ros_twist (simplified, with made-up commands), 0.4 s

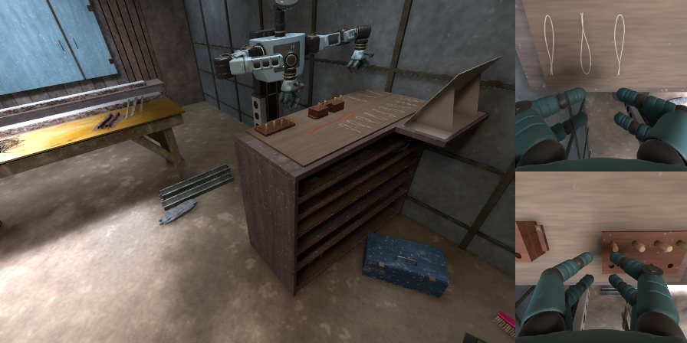R 401 -212 983, 0 1 -100, 1 -100 -1, 22, tips 19 -19 131, 19 19 132, -19 19 131, -19 -19 131. L 343 358 1025, 0 0 -100, 0 -100 0, 34, tips 19 25 109, 19 -25 110, -19 -25 110, -19 25 110. Base. Camera 1301 -957 1403, -71 41 -57, 55 83 -8

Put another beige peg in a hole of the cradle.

right_twist: {linear: {x: -0.001, y: -0.026, z: -0.012}, angular: {x: 0.00, y: 0.00, z: 0.00}}
right_gripper: {position: 0.023}
right_thumb: {thumb_x: 0.000, thumb_y: -0.003, thumb_z: 0.000}
right_index: {index_x: 0.000, index_y: 0.000, index_z: 0.000}
right_middle: {middle_x: 0.000, middle_y: 0.000, middle_z: 0.000}
right_ring: {ring_x: 0.000, ring_y: 0.000, ring_z: 0.000}
left_twist: {linear: {x: 0.000, y: -0.001, z: 0.000}, angular: {x: 0.00, y: 0.00, z: 0.00}}
left_gripper: {position: 0.034}
left_thumb: {thumb_x: 0.000, thumb_y: 0.000, thumb_z: 0.000}
left_index: {index_x: 0.000, index_y: 0.000, index_z: 0.000}
left_middle: {middle_x: 0.000, middle_y: 0.000, middle_z: 0.000}
left_ring: {ring_x: 0.000, ring_y: 0.000, ring_z: 0.000}
cmd_vel: {linear: {x: 0.000, y: 0.000}, angular: {z: 0.000}}
